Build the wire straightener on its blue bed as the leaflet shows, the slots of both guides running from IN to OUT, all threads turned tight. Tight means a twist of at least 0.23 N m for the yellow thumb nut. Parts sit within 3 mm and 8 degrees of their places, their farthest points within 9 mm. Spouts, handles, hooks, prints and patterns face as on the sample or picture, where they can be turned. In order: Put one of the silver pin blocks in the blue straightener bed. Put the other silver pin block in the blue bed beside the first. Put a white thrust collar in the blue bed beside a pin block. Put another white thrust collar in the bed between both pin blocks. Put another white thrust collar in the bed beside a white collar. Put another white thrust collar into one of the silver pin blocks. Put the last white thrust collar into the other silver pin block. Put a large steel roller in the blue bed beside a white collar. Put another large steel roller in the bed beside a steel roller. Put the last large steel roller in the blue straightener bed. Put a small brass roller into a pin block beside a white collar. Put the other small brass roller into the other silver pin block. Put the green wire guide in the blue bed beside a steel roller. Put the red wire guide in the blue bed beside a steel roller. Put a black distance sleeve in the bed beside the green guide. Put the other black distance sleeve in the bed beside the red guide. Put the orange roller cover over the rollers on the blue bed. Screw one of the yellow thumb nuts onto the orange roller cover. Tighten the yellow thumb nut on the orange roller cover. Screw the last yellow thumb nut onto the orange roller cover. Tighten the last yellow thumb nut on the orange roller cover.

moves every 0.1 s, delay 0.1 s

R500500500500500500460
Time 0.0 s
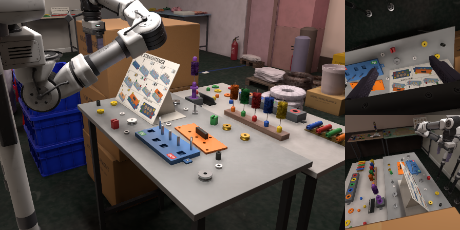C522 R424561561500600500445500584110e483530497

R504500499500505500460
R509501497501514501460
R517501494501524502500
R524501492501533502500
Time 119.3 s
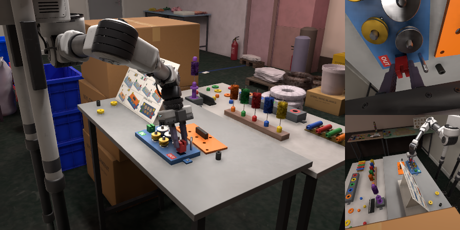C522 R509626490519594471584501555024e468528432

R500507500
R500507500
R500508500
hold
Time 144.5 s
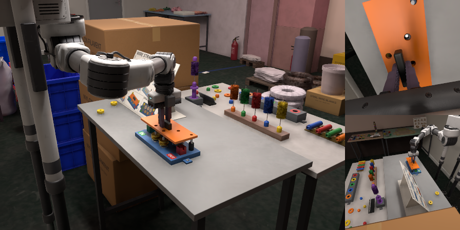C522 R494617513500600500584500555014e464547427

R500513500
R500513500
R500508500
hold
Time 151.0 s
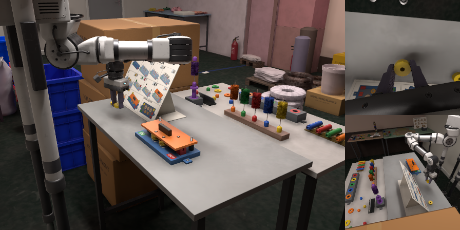C522 R445620571500600500421500561032e506545505

R543492470500495500500e496486433
R543492470500495500500e490487436
R543491471499495500500
R542491471499495500500
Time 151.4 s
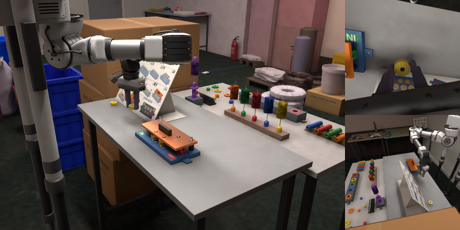C522 R463617558500600500416500555032e502539477

R543491470500494499500
R542492470500494499500
R539493473500495500500
R536496476500496500500
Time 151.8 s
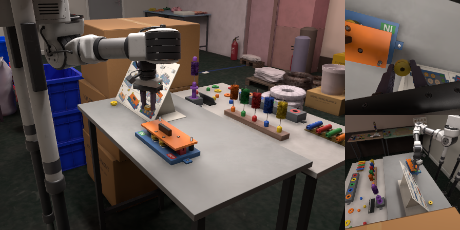C522 R480613546500600501412500548032e492534457

R526500482500497500500
R516504489
R507504496
hold
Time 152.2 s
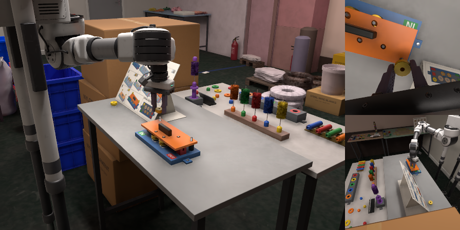C522 R488614540500600501411500546032e488534451

R500500500500499500500
hold
hold
R500505500
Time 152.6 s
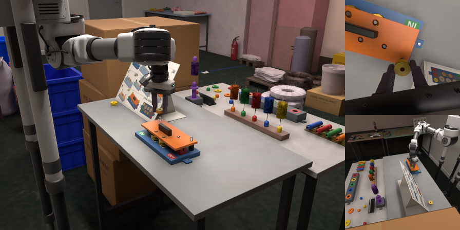C522 R488614540500600500411500545032e488534451

R500510501
R500511501
R500509500
R500507500
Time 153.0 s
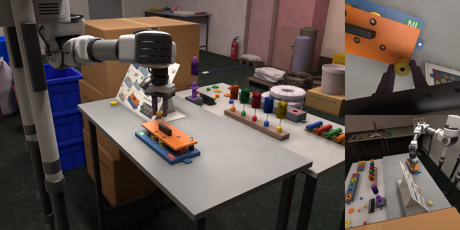C522 R488618541500600501411500545032e489536452

R500506500
R500507500
R500506500
R500504500
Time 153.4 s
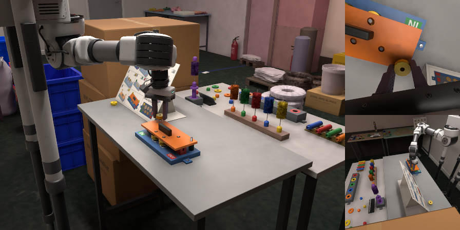C522 R488621540500600500411500545032e489537452

hold
hold
R500501500500521500500e500506500
R500501500500543500500
R500501500500553500500
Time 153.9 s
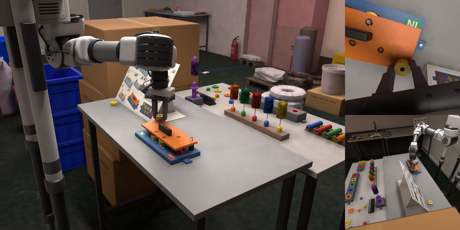C522 R488621540500600500421500562032e489539452

R500501500500554500500e499512498
R500501500500554500500
R500501500500555500500
R500501500500555500500
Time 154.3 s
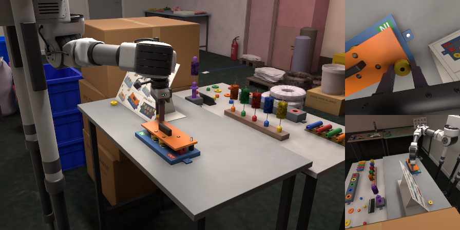C522 R488621540500600500487500599032e489543451

R500501500500554500500e500512498
R500501500500554500500
R500501501501554500500
R500501501501554500500e498514499
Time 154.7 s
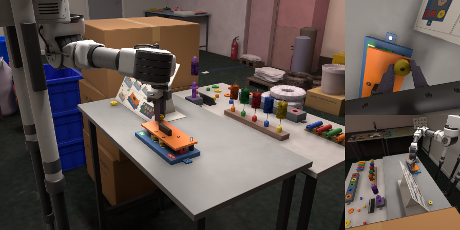C522 R488621540500600500561500579032e488547450

R500501501501555501500
R500501501501555500500
R501501501500554500500e498515498
R501501501500554500500
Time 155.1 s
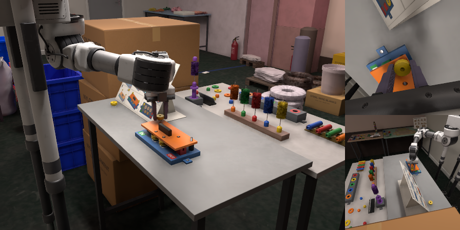C522 R488621540500600500599500513032e487553449

R501501501501554500500
R501501501501555500500
R501501501500555500500
R501501501501554500500e496517499
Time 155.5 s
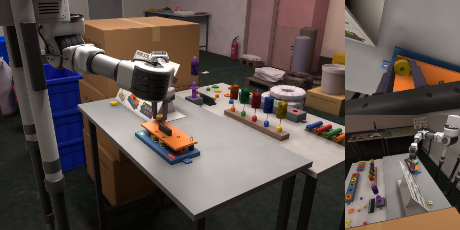C522 R488621540500600500579500439032e487558449

R501500501501554500500
R501500500500554500500
R502500500501554500500e495517500
R502500500501555500500
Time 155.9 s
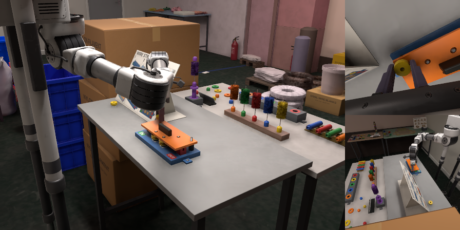C522 R488621540500600500513500401032e485564449

R502500500500555500500
R502500500501554500500e494519501
R502500500501554500500
R502500500500554500500
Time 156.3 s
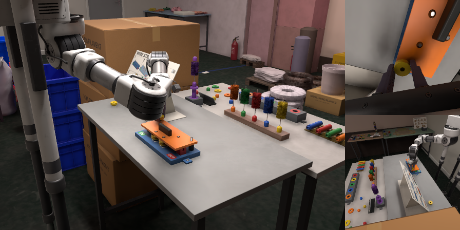C522 R488621541500600500439500421032e483572450

R502500500500551500510e494519502
R502500499500533500500
hold
hold
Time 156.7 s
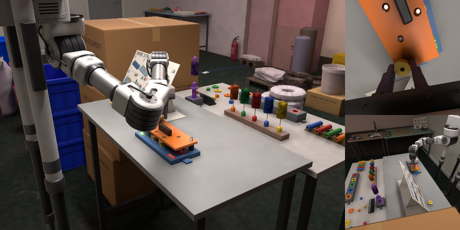C522 R488621541500600500406500467033e481577450

R500500500
hold
R500500500500496500500
R500500500500477500500
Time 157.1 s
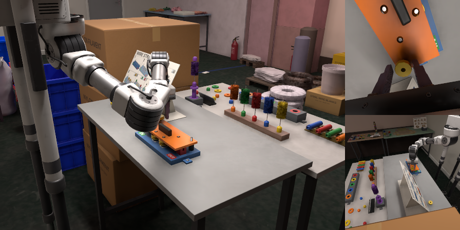C522 R488621540500600500406500467042e481577450

R500500500500457500500
R500500500500446499500
R500500500500444500500
R500500500500444500500e504484499
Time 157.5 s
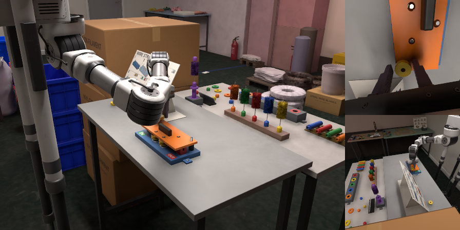C522 R488621540500600500442500418042e484569449

R500500500500444500500
R499500500500444500500
R499500500500444500500
R500500500500444500500e503486499
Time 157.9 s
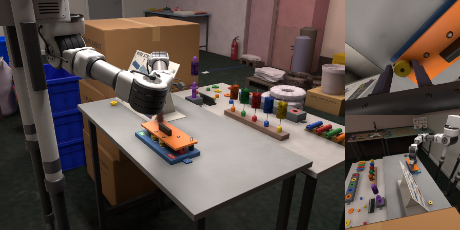C522 R488621540500600500520500402042e486562449

R500500500500444500500
R500500501500444500500
R500500500500444500500
R500500500500444500500e502488500
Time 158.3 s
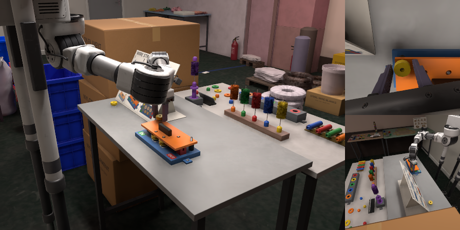C522 R488621541500600500585500448042e487555449

R500500500501444500500
R500500500500444500500
R500500500500444500500
R500500500500444500500e502488502
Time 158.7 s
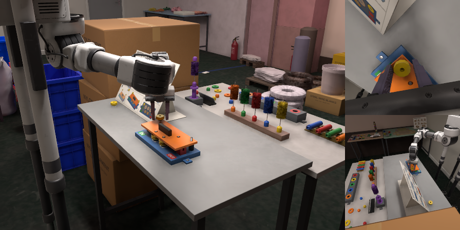C522 R488621540500600500596500527042e488550450

R500500500500444500500
R500499500500444500500
R500499500500444500500
R500500500500444500500e501491501
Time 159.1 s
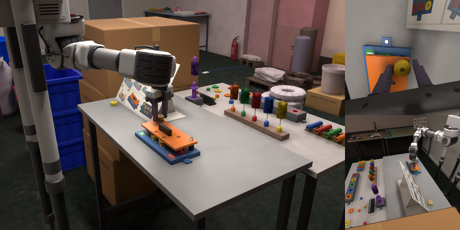C522 R488621540500600500547500588042e489544451

R500500500500444500500
R500500500500444500500
R500500500500444500500
R500500500500444500500e501492503
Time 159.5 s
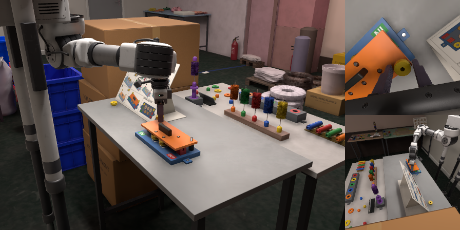C522 R488621540500600500468500595042e489540452

R500500500500444500500
R500500500500444500500
R500500500500446500460e500495501
R500500500500459500460
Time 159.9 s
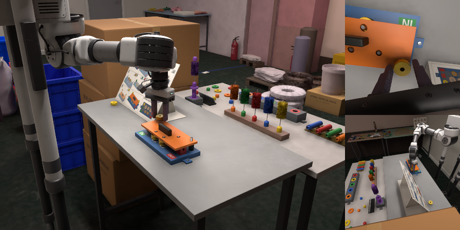C522 R488621540500600500409500541042e489537452

R500500500500474500460
R500500500500487500500
hold
R500500500500500500490
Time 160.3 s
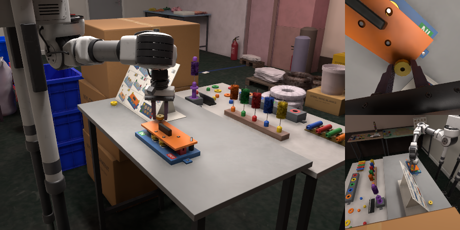C522 R488621540500600500400500508033e489536453

R500500500500500500490
R500500500500500500490
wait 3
R500500500500523500500
R500500500500547500500
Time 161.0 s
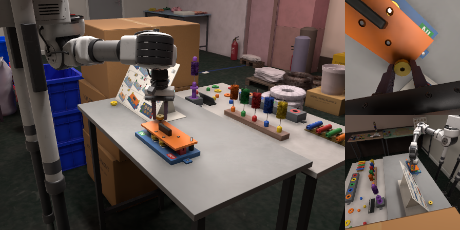C522 R488621540500600500401500511032e489537453

R500500500500557500500e499510496
R500500500500557500500
R500500500500557500500
R500500500500558500500e499511496
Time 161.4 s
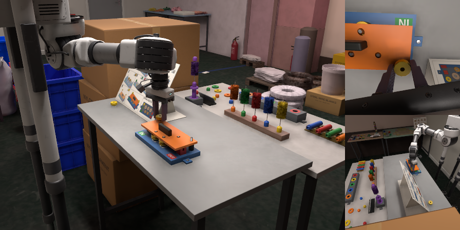C522 R488621540500600500440500580032e489540452

R500500500500558500500
R500500500500557500500
R500500500500557500500
R500500500500558500500e498513496
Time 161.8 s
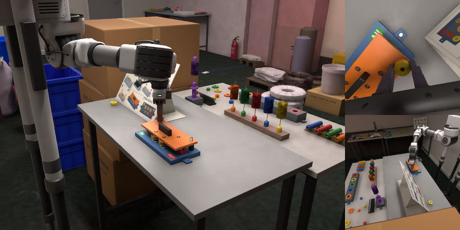C522 R488621540500600500519500598032e489544451

R500500500500558500500
R500500501500557500500
R500500501501557500500
R500500501501558500500
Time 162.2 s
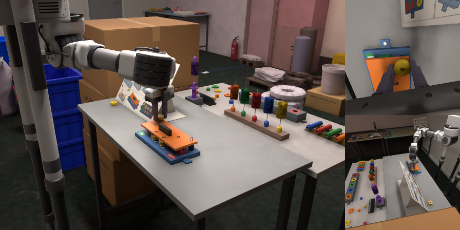C522 R488621540500600500586500551032e488549450

R501500501500558500500e498515497
R501500501501558500500
R501500501501558500500
R501499501500557500500
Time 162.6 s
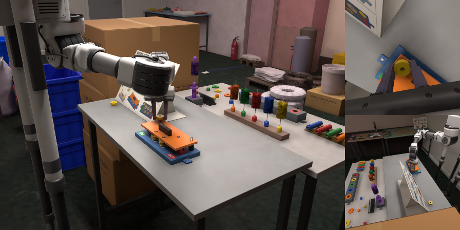C522 R488621540500600500595500470033e487555449

R501499501500557500500e497518499
R501499501501558500500
R501499501501558500500
R501499500501557500500
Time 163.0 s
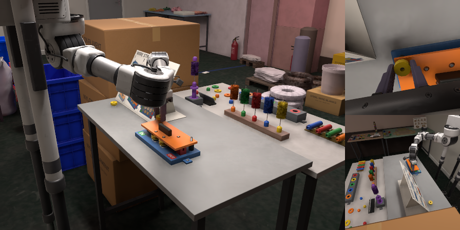C522 R488621540500600500542500409032e486562449

R501499500501557500500
R502499500501558500500e494519499
R502499500501558500500
R502499500500558500500
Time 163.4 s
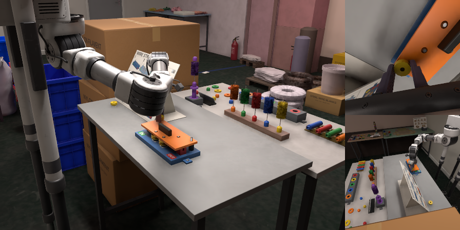C522 R488621540500600500461500408033e484569449

R502499500500558500500e494520502
R502499500500554499510
R502499500500534499500
R501499499500513500500
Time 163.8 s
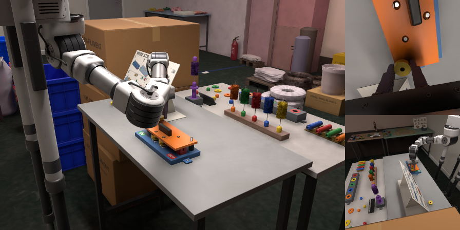C522 R488621541500600500407500462033e482576450

hold
R500500500500496500500
R500500501500477500500
R500500500500457500500
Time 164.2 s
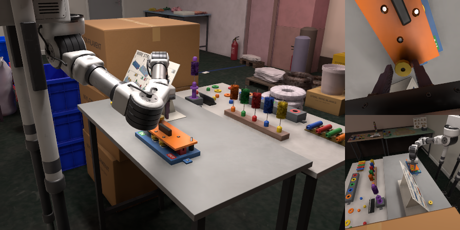C522 R488621540500600500408500462042e482575450

R500500500500446500500e505483497
R500500500500444500500
R500500500500444500500
R500500500500444500500
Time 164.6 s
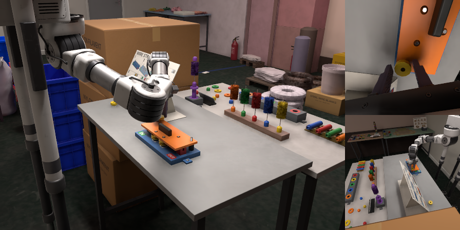C522 R488621540500600500460500408042e484567449

R499500500500444500500
R500500500500444500500e503487499
R500500500501444500500
R500500500501444500500
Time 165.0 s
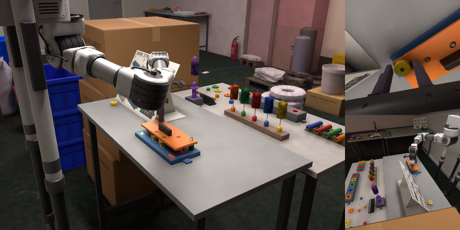C522 R488621540500600500540500408042e486560449

R500500500500444499500
R500500500500444499500
R500500500500444500500e502488501
R500499500500444500500
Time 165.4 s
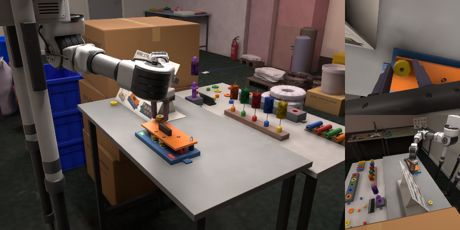C522 R488621540500600500594500466042e487554449

R500500500500444500500
R499500500500444500500
R500500500500444500500e502489503
R500500500500444500500
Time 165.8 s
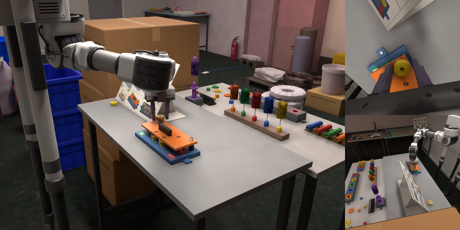C522 R488621540500600500589500545042e488548450

R500500500500444500500
R500499500500444500500
R500500500500444500500
R500500500500444500500e501491501
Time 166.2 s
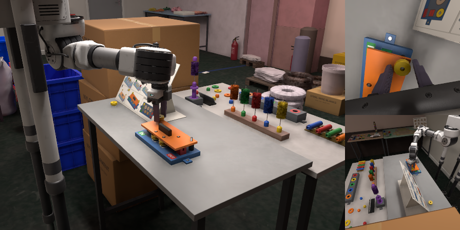C522 R488621540500600500528500596042e489543451

R500500500500444500500
R500500501500444500500
R500500500500444499500
R500500500500444499500e501492503
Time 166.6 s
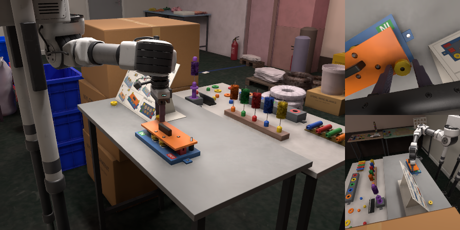C522 R488621541500600500449500586042e489539452

R500500500500444500500
R500500500500447500460e500495501
R500500500500459500460
R500500500500473500460
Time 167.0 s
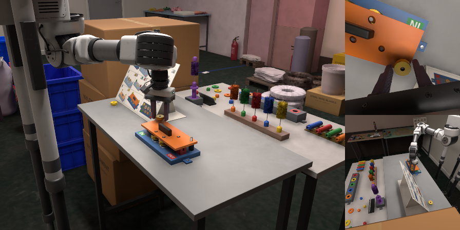C522 R488621540500600500403500526042e489537452

R500500500500487500500
R500500500500496500461
hold
hold
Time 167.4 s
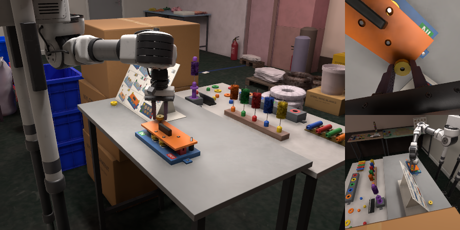C522 R488621541500600500400500509032e489536453

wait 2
R500500500500523500500
R500500500500547500500
R500500500500557500500e499511496
R500500500500557500500
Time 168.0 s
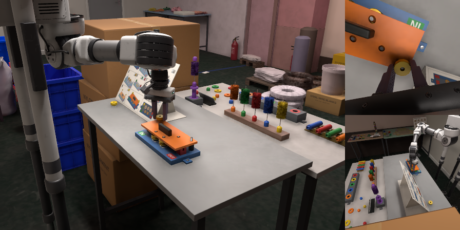C522 R488621540500600500419500558032e489538452

R500500500500557500500
R500500500500558500500
R500500500500558501500e499511498
R500500500500557501500
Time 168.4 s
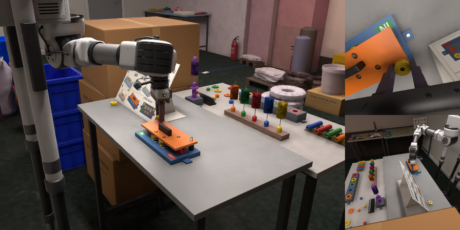C522 R488621540500600500489500599032e489542451

R500500500500557500500
R500500500500558500500e499511497
R500499500500558500500
R500499501500557500500e498515496
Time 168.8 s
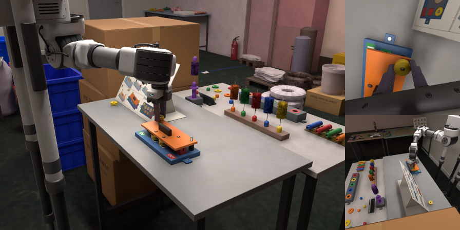C522 R488621540500600500566500575032e488546450

R500499501500557500500
R500499501501558500500
R500499501501558500500
R501499501500558500500
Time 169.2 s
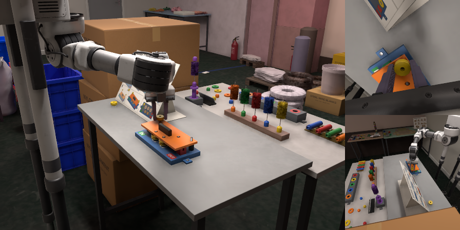C522 R488621540500600500600500501032e487552449

R501499501500557500500
R501499501501557500500e497515499
R501499501501558500500
R501499501501558500500e496518499
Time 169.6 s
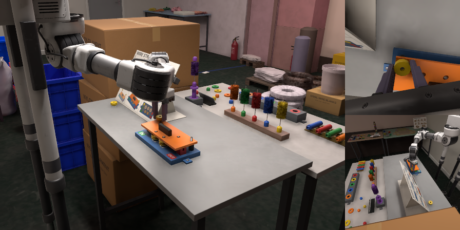C522 R488621540500600500568500427032e486558449

R501499501501558500500
R502499501501558500500
R502499500501557500500e495517501
R502499500501557500500
